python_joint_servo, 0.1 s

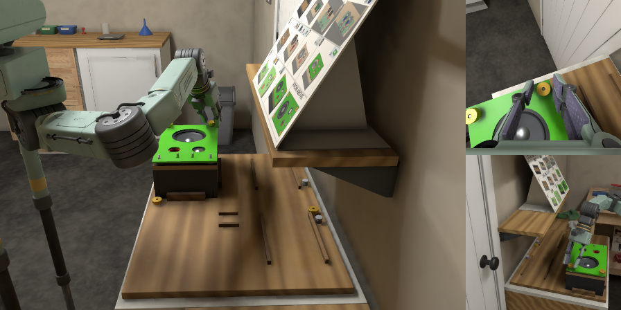R joints 46 99 -73 123 -79 67 10, 638 236 163, 19 51 -84, 94 -34 1, 35. Torso joints 617. Base. Camera 680 -913 590, 2 90 -44, 100 -2 0
arm.servo_j([0.807, 1.722, -1.270, 2.153, -1.381, 1.161, 0.178])
arm.gripper.move(0.035)
torso.move(0.617)
base.move(0.000, 0.000, 0.000)

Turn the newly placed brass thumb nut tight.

arm.servo_j([0.753, 1.726, -1.269, 2.068, -1.297, 1.249, -0.015])
